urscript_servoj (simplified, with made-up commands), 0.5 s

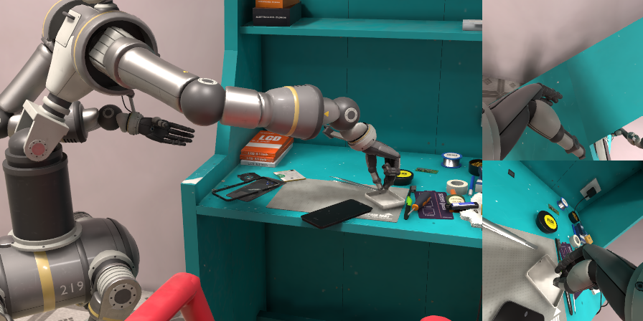R joints 83 78 -57 76 74 -42 -3, 697 -586 795, 0 -20 -98, 100 1 0, 2, tips 13 32 105, 20 50 105, 5 42 105, -8 34 55, -18 33 50. L joints -17 4 -29 144 18 -23 73, 411 -43 828, 37 -93 4, -85 -32 43, 81, tips 13 10 103, 18 -89 104, 3 -89 105, -11 -90 102, -24 -88 86. Torso joints 112. Camera -230 -1834 1407, 39 86 -34, 90 -43 -3
right: servoj([1.4492, 1.3562, -0.9981, 1.3283, 1.2842, -0.7385, -0.0441])
right: rq_move(249)
right: set_thumb([0.013, 0.032, 0.105])
right: set_index([0.020, 0.050, 0.105])
right: set_middle([0.005, 0.042, 0.105])
right: set_ring([-0.008, 0.034, 0.055])
right: set_little([-0.018, 0.033, 0.050])
left: servoj([-0.2920, 0.0661, -0.5120, 2.5122, 0.3139, -0.3974, 1.2677])
left: rq_move(0)
left: set_thumb([0.013, 0.010, 0.103])
left: set_index([0.018, -0.089, 0.104])
left: set_middle([0.003, -0.089, 0.105])
left: set_ring([-0.011, -0.090, 0.102])
left: set_little([-0.024, -0.088, 0.086])
set_torso([0.112])

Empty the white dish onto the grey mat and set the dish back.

right: rq_move(123)
right: set_thumb([0.013, -0.007, 0.105])
right: set_index([0.016, 0.084, 0.106])
right: set_middle([0.004, 0.033, 0.068])
